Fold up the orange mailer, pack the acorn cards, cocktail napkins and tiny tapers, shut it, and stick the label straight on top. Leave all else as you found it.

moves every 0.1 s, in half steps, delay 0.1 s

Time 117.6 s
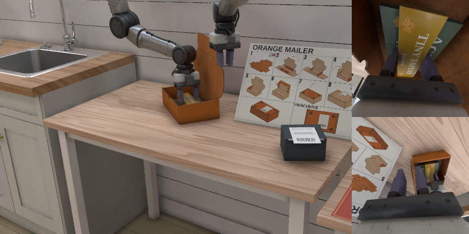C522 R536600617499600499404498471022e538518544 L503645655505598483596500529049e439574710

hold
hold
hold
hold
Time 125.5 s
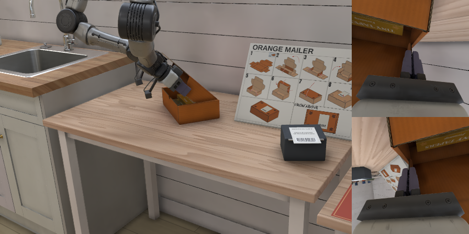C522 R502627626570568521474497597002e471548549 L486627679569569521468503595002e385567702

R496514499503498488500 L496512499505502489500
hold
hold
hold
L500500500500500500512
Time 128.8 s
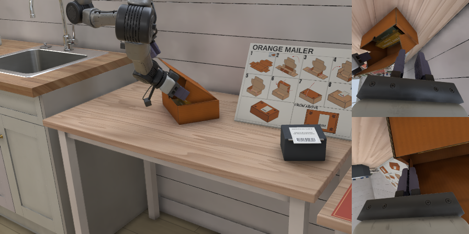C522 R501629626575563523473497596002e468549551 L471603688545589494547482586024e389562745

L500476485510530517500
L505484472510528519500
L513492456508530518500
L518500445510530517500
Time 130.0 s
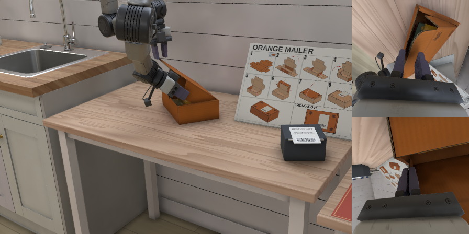C522 R501629626575562522473497596002e468549551 L478601660505600497593496537024e425575722

L502510478504510507500
hold
hold
hold
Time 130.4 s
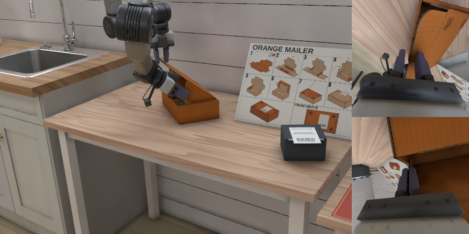C522 R501629626575562523473497596002e468549551 L479603654500600500596500528024e430575717

hold
R500500500500500502512
hold
hold
hold
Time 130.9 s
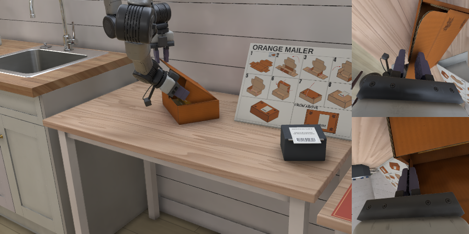C522 R501629626575563522473497596004e468549551 L479603654500600500596500529024e430575717

hold
hold
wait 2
R496498499
R477488492
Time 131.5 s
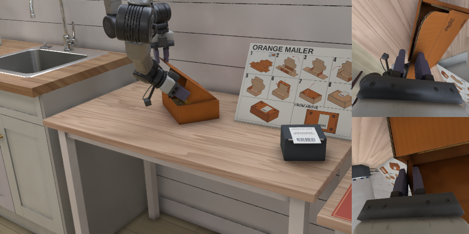C522 R501629626574563522473497596014e469549551 L479603654500600500596500529024e430575717

R460478479
R470480447
R500488419498498500486
R536496431493490502500 L500500498
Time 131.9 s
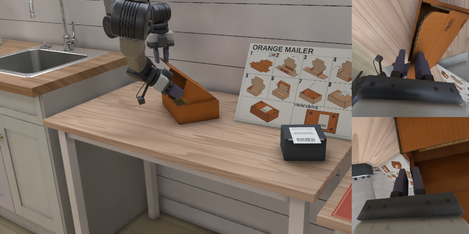C522 R495626618574563522473497596014e468542544 L478603655500600500596500529024e430575717

R557500463488480505500
R566500494485472509500e578486477
R566500508483470508500e582492486
R566502515481470510500
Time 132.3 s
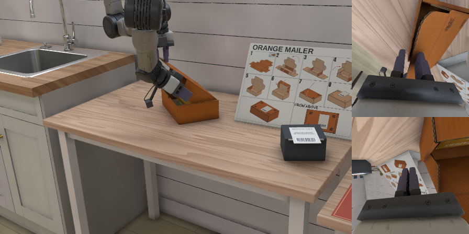C522 R505625611569568527462503592000e479538539 L479603654500600500596500529024e430575717

R566502517481470510500
R566502515481468510500
R565502512481468510500
R565502512481468510500
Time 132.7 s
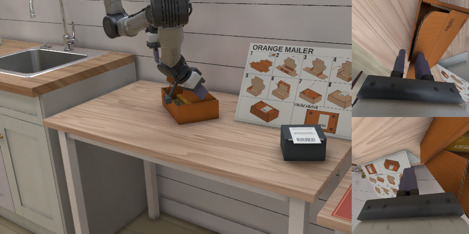C522 R519626614558576531442511580000e496537538 L479603654500600500596500529024e430575717

R565502512483470510500
R564502514483470510500
R562502516481470510500
R549506525481468510500
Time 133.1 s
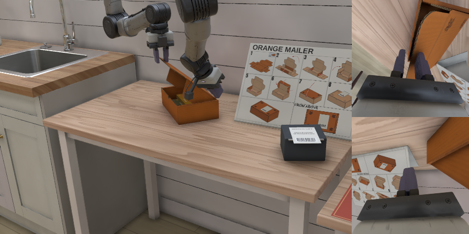C522 R534626617543584532423516561000e517533542 L479603654500600500596500529024e430575717

R535510534481468510500
R517514546483470510500
R502518556483470510500 L498504500
R488522565481468510500 L488516497
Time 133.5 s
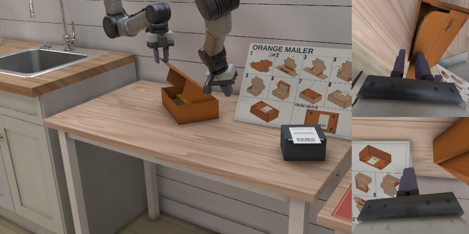C522 R540628625530591529410517540000e528536549 L479603654500600500596500529024e430575717

R480524571481468510500e533542564 L477532494
R477524573481468510500e532542570 L465550491
R479524573481470510500 L462564488
R477524573483470510500 L464578489
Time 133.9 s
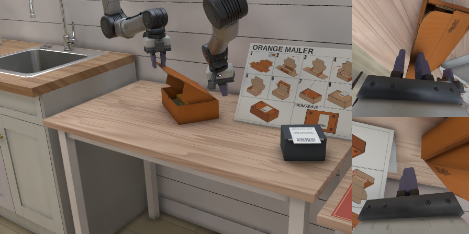C522 R537633638520595523403515519000e533543560 L475609653500600500596500529024e426575718

R478524571483470510500 L467586492
R480524571481468510500 L475586494
R478522571481468510500 L483580496
R473522565483472508500 L490568499
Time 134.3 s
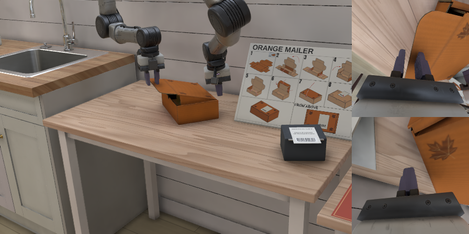C522 R533638653509599513401509495000e536552576 L468626651500600500596500529024e421575718

R467522558485474509500 L496558499
R463520546486478507500 L502546500
R466516537488482505500 L508538502
R481508520 L515534506
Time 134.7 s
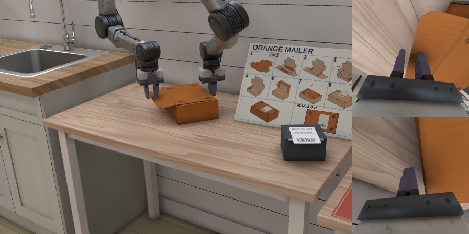C522 R526643665501600503403502475000e537558593 L467638651500600500596500529024e421575716

R494502507 L521532507500500498500
R502500500500500500500 L527526509502500492500e518502502
L525520508503500486500e514502503
L525512508507500481500e508500502
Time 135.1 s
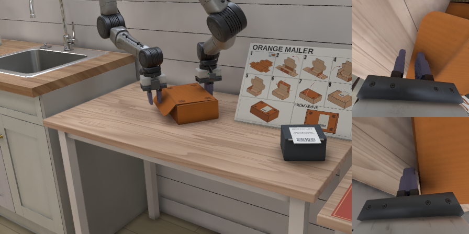C522 R524644668500600500404500471000e536559597 L470643652502600500596498528024e423575716

L526504511507500479500
R500498500 L528488511507500479500
L528468511507500479500
L523450506504500484500
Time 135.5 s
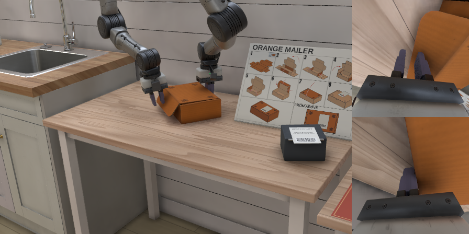C522 R525644668500600500404500471000e537559597 L474643653517598505594482528023e423575717

L523444506502500490500
L525446506
L527454507501500496500
L531472508
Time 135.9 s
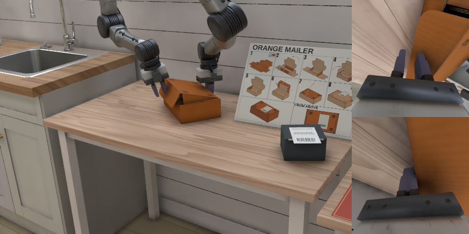C522 R525644668500600500404500471000e537559597 L476634654522597507593477528023e423575719

L531490510
L523506508
L512518503
L502528500
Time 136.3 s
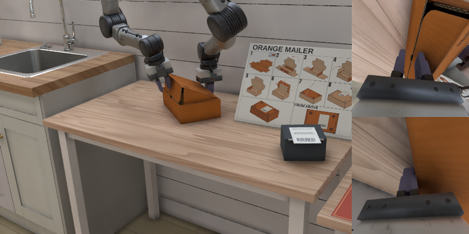C522 R524644668500600500404500471000e537559597 L481631655522597507593476528024e425575719

L498532500
L498522500
hold
hold
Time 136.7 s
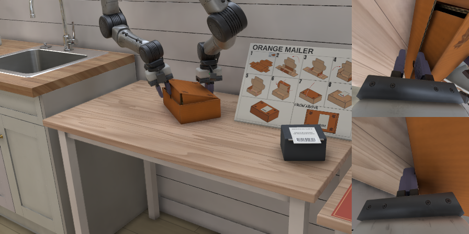C522 R524644668500600500404500471000e537559597 L480637655523597507593476528024e425575718

hold
L489496495
L475490492
L475464492
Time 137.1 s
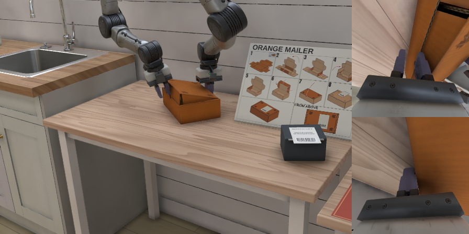C522 R524644668500600500404500471000e536559597 L478636654523597507593476528024e423575718

R500496498 L488442497e496500509
R513476489 L514434503499500506500
R525452475500498500524 L534442511497498512500
R536432457500498498500e538456448 L558462517493498519500
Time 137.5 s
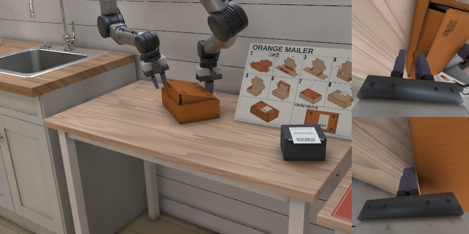C522 R525640667500600500404500471000e537558595 L478625654520598506594479528024e423575720

R531426444502496499500 L571484522492498525500
R510440426505494495500 L573500523494498525500
R490458411508492494500 L561510520494500523500
R472470400510490492500 L531528510
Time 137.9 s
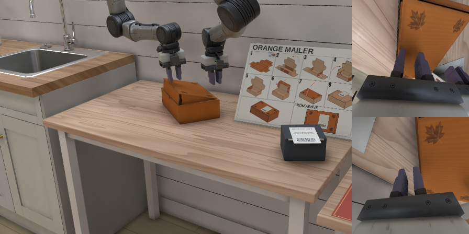C522 R529627654503600503405503468020e544549582 L492623659504600501595496530024e433574719

R471472402511490490500 L505544503
R469472401511490490500 L492550498500498500500
R471474402510488492500 L490548498
R477480405515486489500 L494544499500500500500
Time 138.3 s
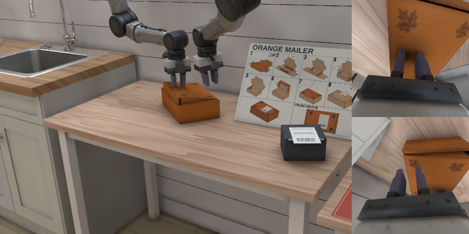C522 R523620631509599512409513460024e540534557 L493632659500600500595500530024e437574717

R478486414518484486500 L496534499
R481496427521480483500 L495500503
R488506443521478481500 L489468510
R490510450521476481500 L471462532
